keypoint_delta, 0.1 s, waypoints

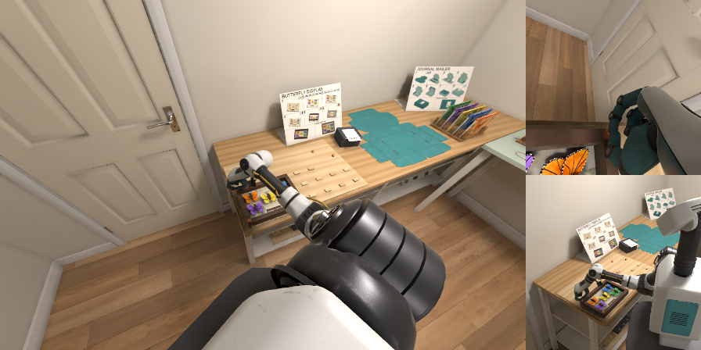R -120 688 516, -4 100 1, -99 -4 14, 0, tips 17 40 104, 22 49 105, 6 44 69, -10 41 61, -22 40 55. Base. Head -46 49. Camera 739, 0 75 66, 100 0 0

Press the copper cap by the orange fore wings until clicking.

R500509501508499497499499498t502509496i499493496m500500499r501500501l500500500 B500500500 E502500
